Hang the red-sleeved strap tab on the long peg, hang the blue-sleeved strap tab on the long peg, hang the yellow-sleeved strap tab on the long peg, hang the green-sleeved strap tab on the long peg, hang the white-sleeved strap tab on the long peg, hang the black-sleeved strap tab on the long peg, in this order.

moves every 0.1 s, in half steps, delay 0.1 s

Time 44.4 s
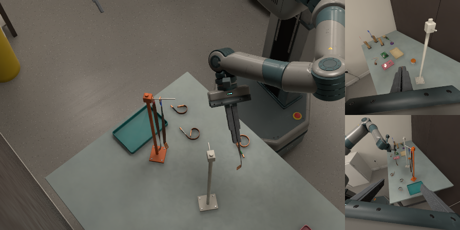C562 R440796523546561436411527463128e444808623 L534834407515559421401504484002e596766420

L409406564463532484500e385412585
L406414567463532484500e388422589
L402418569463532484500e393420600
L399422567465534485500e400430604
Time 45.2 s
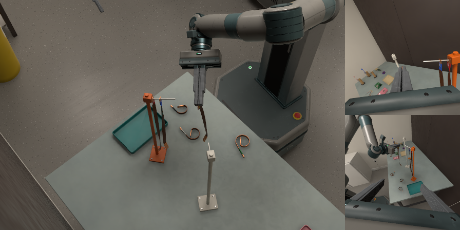C562 R440796524546561435411527463128e444808623 L504808426492524403403521514002e564741448

L435480530486514493500
L452494518
L468500511
hold
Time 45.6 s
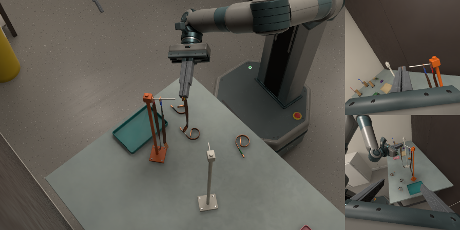C562 R440796523546561435411527463128e444808623 L493805431486517403405527519002e556740455

L495500502
hold
hold
hold
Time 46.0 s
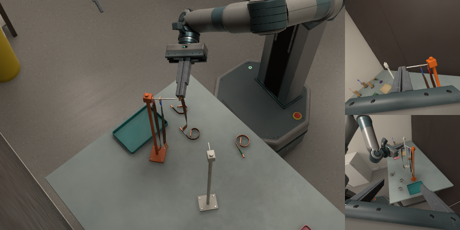C562 R440796523546561435411527463128e444808623 L491805431485517403406527519002e554741456

hold
hold
L506498496
hold
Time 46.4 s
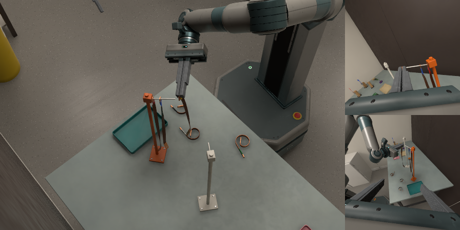C562 R440796524546561435411527463128e444808623 L491806431485517403406527519002e554741456

hold
hold
hold
hold
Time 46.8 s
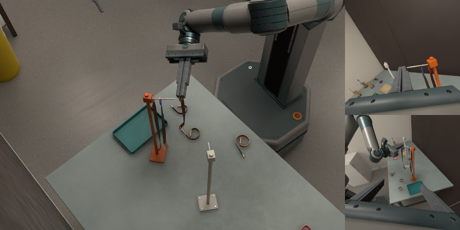C562 R440796523546561435411527463128e444808623 L492805431485517403406527519002e555741456

hold
hold
hold
hold
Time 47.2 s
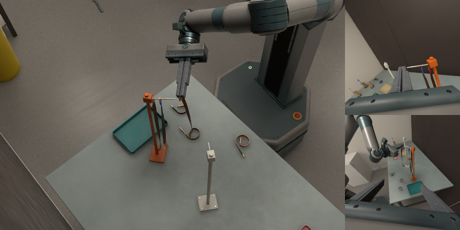C562 R440796523546561435411527463128e444808623 L492805431485517403406527519002e555741456

hold
hold
L497502501
L490504502
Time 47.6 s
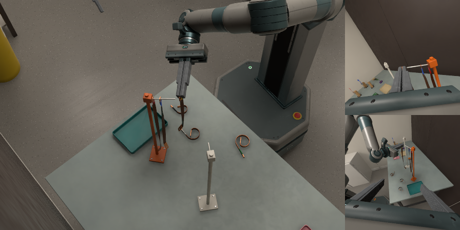C562 R440796523546561435411527463128e444808623 L492805431485517403406527519002e555741456

L485506503
L482504504
L482504504
L479504505
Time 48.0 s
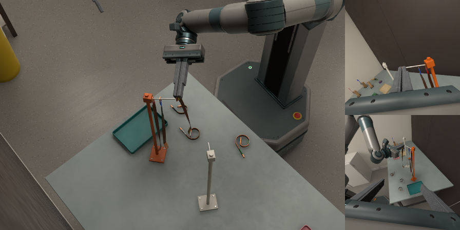C562 R440796523546561435411527463128e444808623 L489806431485517403406527519002e553742457

L475508505
L470508507
L462510508
L460510509
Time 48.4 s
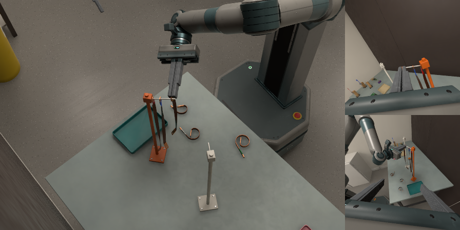C562 R440796523546561435411527463128e444808623 L484808432485517403406527519002e550744458

L464510509
L472508506
L485504503
L495502502
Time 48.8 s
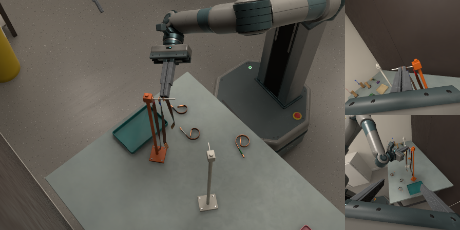C562 R440796524546561435411527463128e444808623 L478809434485517403406527519002e546747461

hold
hold
hold
hold
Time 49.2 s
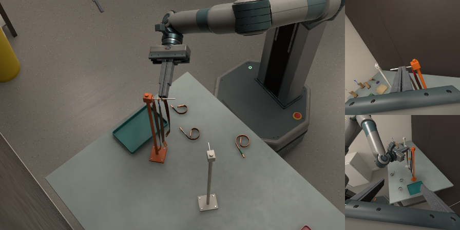C562 R440796523546561435411527463128e444808623 L477810434485517403406527519002e545747461

hold
hold
hold
L504498500500500500510
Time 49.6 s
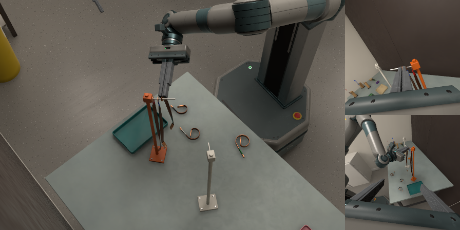C562 R440796523546561435411527463128e444808623 L477810434485517403406527519002e545747462

L504498500500500500509
hold
hold
hold
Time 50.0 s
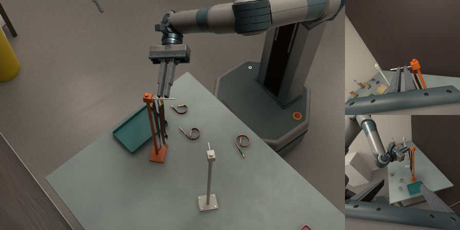C562 R440796523546561435411527463128e444808623 L477810434485517403406527519011e545747462

hold
hold
L508498511e493500510
L516502526e491498513
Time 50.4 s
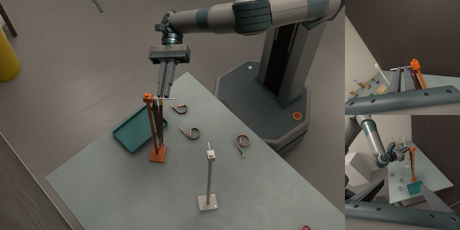C562 R440796523546561435411527463128e444808623 L477810434485517403406527519011e545747462

L535518549505496503500e484502519
L558538563512490506504e480496530
L583562558520482510500e482494531
L600582542525474513500e488498519
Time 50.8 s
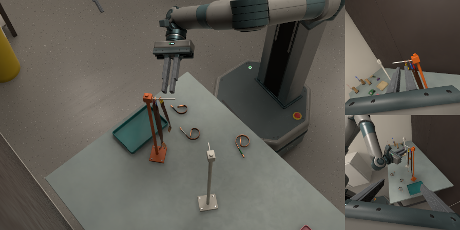C562 R440796523546561435411527463128e444808623 L483813441487520403405525518015e543746464

L613596521530470515500e500516487
L616606505533466515505e509534455
L616610492535466515500e521548432
L613612485535466515500e528554422
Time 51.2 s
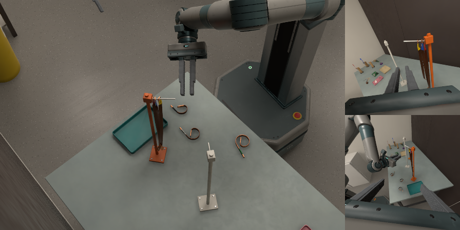C562 R440796524546561435411527463128e444808623 L499828445499534406401515506020e543747464

L608612481533468515500
L607612478533468515504
L604612476533468515500
L603614474533468515500
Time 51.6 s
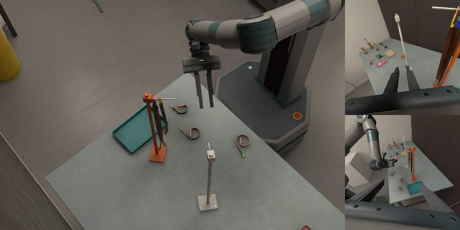C562 R440796523546561435411527463128e444808623 L515846442511550414401507491024e548755452

L599616472533468515500e569566409
L595616472533468515500e577566411
L591618472533470515500e586588409
L585620474533470515503e603608404
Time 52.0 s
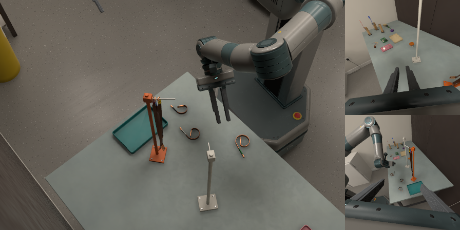C562 R440796523546561435411527463128e444808623 L530864438520566427403502475024e558766438

L581624474530472515500e616630404
L573628475527474514500e616642418
L566630475518482509500e592640442
Re500500496 L556630479511490505500e570636464
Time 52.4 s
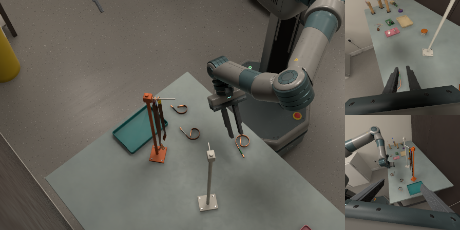C562 R440796523546561435411527463128e444808623 L542884434524578443408500461027e575784423

L541624485e545624482
L529612492e525606495
L518588496e513578500
L510560498e507558504
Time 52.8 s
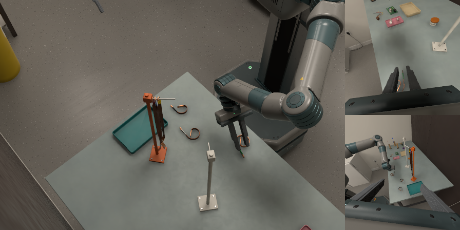C562 R440796523546561435411527463128e444808623 L549903432525580446409500458027e585804418

L504534500e505538503
hold
hold
hold
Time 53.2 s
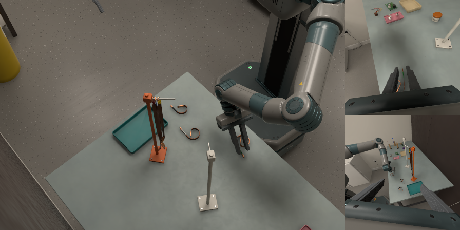C562 R440796523546561435411527463128e444808623 L550910431525580446409500458027e586811419

hold
hold
hold
L499498502
hold
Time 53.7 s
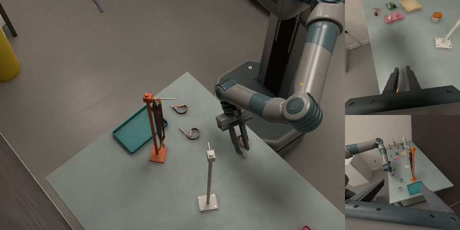C562 R440796523546561435411527463128e444808623 L550910431525580446409500458027e586811419

hold
L502514501500500500487
L504528502
L504540502e496536507
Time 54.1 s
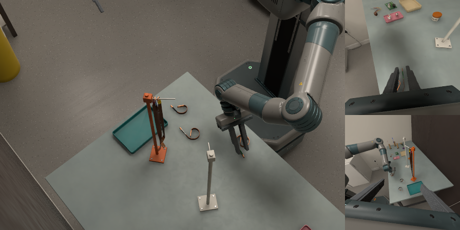C562 R440796523546561435411527463128e444808623 L549910432525580446409500458014e586812419

L502540501e503548508
L502532501e505544507
L502522501500500500500
hold
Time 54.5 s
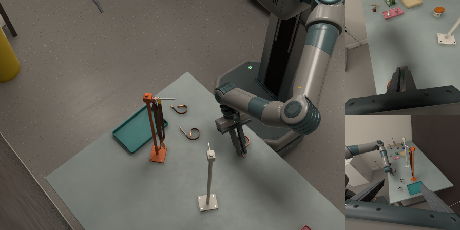C562 R440796523546561435411527463128e444808623 L549917432525580446409500458014e586818420

L502504501
hold
L502500501500500500486
hold
hold
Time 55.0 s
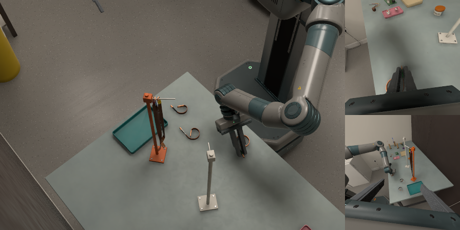C562 R440796523546561435411527463128e444808623 L549918432525580446409500458014e587819420

hold
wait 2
L500476504
L499448506
L497408510
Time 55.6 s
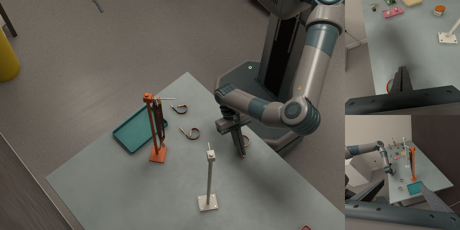C562 R440796523546561435411527463128e444808623 L549917432525580446409500458002e587819420

L498378513e504432488
L496360516
L494350517
L492348516
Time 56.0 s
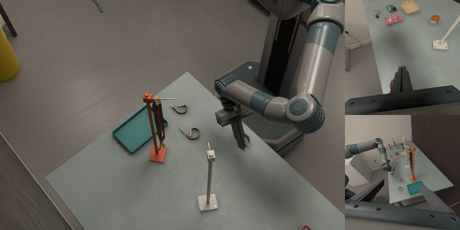C562 R440796523546561435411527463128e444808623 L549901433524580446409499458002e588810418

Re500500496 L488348514496500498500e488398501
L483350512491506495500e463368515
L477352511484512492500e442348531
L469354509477520488500e425340550
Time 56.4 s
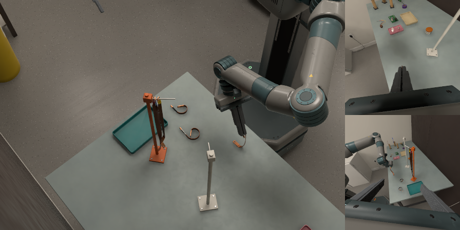C562 R440796523546561435411527463128e444808623 L546878436524580445409499459002e588795417

L461358507470526485500e418342564
L452360502466530483500e416352576
L443366498464532482500e423370580
L434370493464534482500e432372589
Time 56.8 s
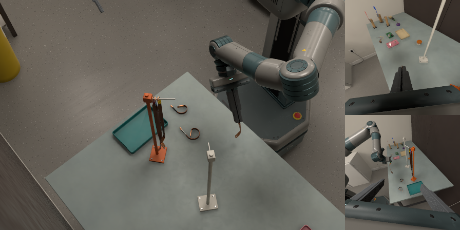C562 R440796523546561435411527463128e444808623 L540856437521570431404501471002e576770426

L426376491463534484500e440390588
L419380488463534484500e449408584
L412384487463534484500e457428572
L407388484463534484500e465442565
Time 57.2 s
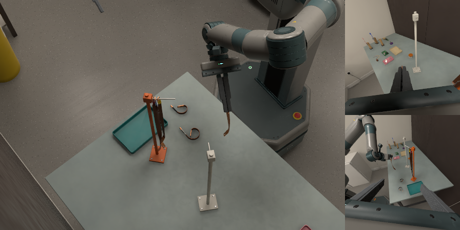C562 R440796523546561435411527463128e444808623 L529836435513553416401506488002e566751439

L405392483463536484500e469448561
L404396482463536485500e473454558
L403402484463534485500e475458554
L405414488467532485500e475468550
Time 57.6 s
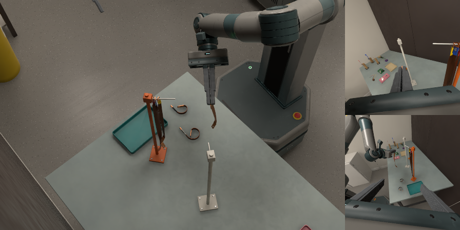C562 R440796523546561435411527463128e444808623 L514819432501535406401515505002e561742449

L411428491471528487500e476476544
L421450496478522491500e475488537
L433468500487514495500
L451486504
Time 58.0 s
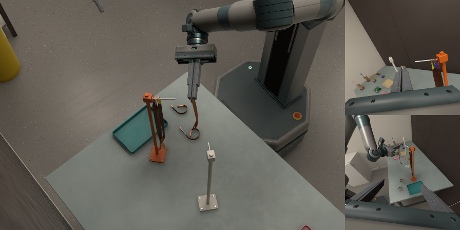C562 R440796524546561435411527463128e444808623 L499807431488519403404524516002e557737457

L467496503498504499500
L483500503
hold
hold
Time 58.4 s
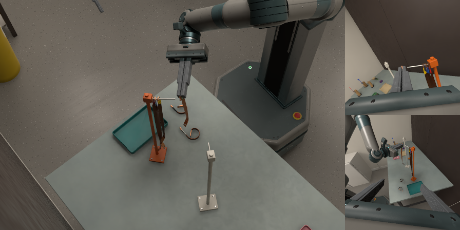C562 R440796523546561435411527463128e444808623 L492805431485517403405526519002e554738459

hold
hold
hold
hold
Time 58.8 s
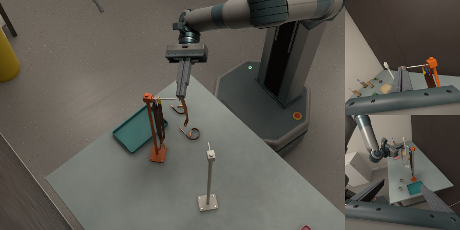C562 R440796523546561435411527463128e444808623 L491805431485517403405526519002e554738459

L505500498
hold
hold
hold
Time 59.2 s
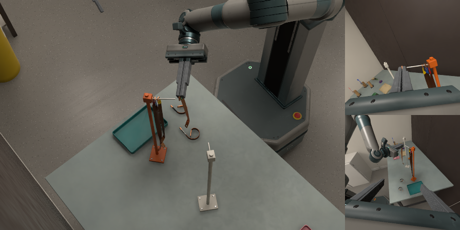C562 R440796523546561435411527463128e444808623 L492806431485517403405526519002e554738459

hold
hold
hold
hold
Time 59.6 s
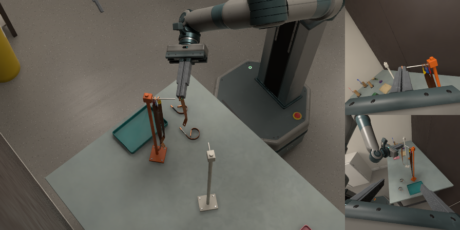C562 R440796523546561435411527463128e444808623 L492806431485517403405526519002e554738459

hold
L497502501
L492506503
L487508504
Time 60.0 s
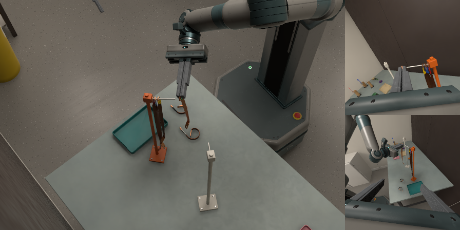C562 R440796523546561435411527463128e444808623 L492806431485517403405526519002e554738459

L484508505
L482506504
L480506503
L478506504
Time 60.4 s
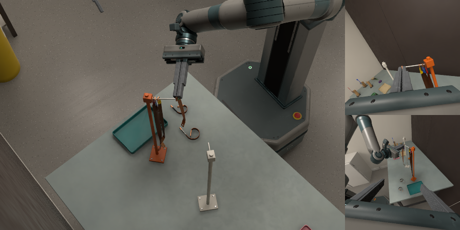C562 R440796523546561435411527463128e444808623 L489807432485517403405526519002e552740460

L472506506
L467508508
L464508509
L469508509
